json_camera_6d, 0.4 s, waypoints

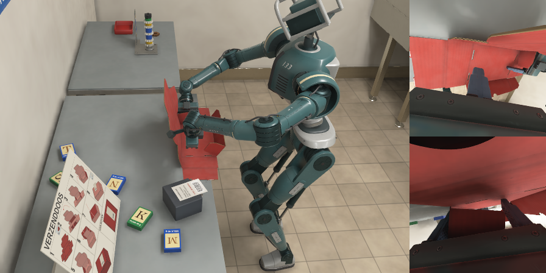R -83 -42 1957, 5 93 -37, 100 -2 9, 90. L -58 27 1721, -7 40 92, -4 -92 39, 0. Base. Camera 1985, 4 -79 -61
{"right": {"position": [-0.083, -0.042, 1.957], "rotation": [-0.081, 0.370, 0.926, 0.995, -0.016, 0.094], "gripper": 0.090}, "left": {"position": [-0.058, 0.027, 1.721], "rotation": [-0.997, 0.004, -0.080, -0.036, -0.919, 0.394], "gripper": 0.000}, "base": [0.000, 0.000, 0.000]}

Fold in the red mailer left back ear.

{"right": {"position": [-0.082, -0.034, 1.967], "rotation": [-0.106, 0.345, 0.933, 0.994, 0.001, 0.113], "gripper": 0.090}, "left": {"position": [-0.133, 0.066, 1.695], "rotation": [-0.996, 0.001, -0.085, -0.021, -0.969, 0.244], "gripper": 0.000}, "base": [0.000, 0.000, 0.000]}
